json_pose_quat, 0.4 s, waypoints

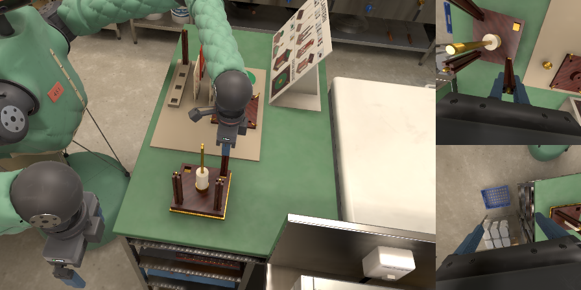R 492 -627 276, 0 0 -100, 0 100 0, 110. L 733 -287 170, 0 0 -100, 8 100 0, 20. Base. Camera 718 -836 896, -1 61 -80, 100 7 4
{"right": {"position": [0.492, -0.627, 0.276], "rotation": [0.001, 0.000, -1.000, -0.001], "gripper": 0.110}, "left": {"position": [0.733, -0.287, 0.170], "rotation": [0.001, -0.040, -0.999, -0.001], "gripper": 0.020}, "base": [0.000, 0.000, 0.000]}

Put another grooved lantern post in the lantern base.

{"right": {"position": [0.492, -0.627, 0.277]}, "left": {"position": [0.732, -0.287, 0.168], "rotation": [0.002, -0.040, -0.999, 0.000], "gripper": 0.000}}
